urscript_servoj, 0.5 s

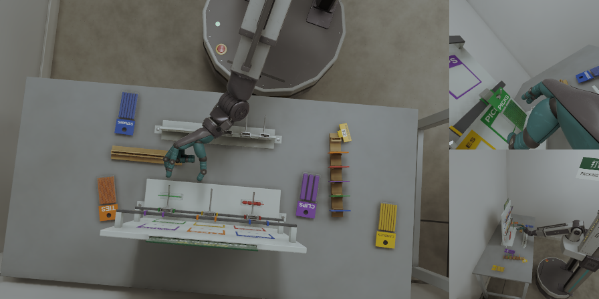R joints 1 58 78 47 33 44, 744 -70 857, 96 22 -17, 23 -97 3, 70, tips 15 5 122, 23 90 123, 7 90 123, -8 31 78, -18 32 70. Torso joints 668. Base. Camera 757 50 2066, -9 -3 -99, -34 94 0
servoj([0.0151, 1.0163, 0.078, 0.8128, 0.5751, 0.7717])
rq_move(64)
set_thumb([0.015, 0.005, 0.122])
set_index([0.023, 0.090, 0.123])
set_middle([0.007, 0.090, 0.123])
set_ring([-0.008, 0.031, 0.078])
set_little([-0.018, 0.032, 0.070])
set_torso([0.668])
set_base([0.000, 0.000, 0.0000])

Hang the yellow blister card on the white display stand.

servoj([-0.2608, 1.0742, 0.064, 1.4776, 0.8054, 0.0895])
rq_move(63)
set_thumb([0.015, 0.004, 0.122])
set_middle([0.007, 0.089, 0.123])
set_ring([-0.008, 0.031, 0.077])
set_base([0.000, 0.000, -0.0001])
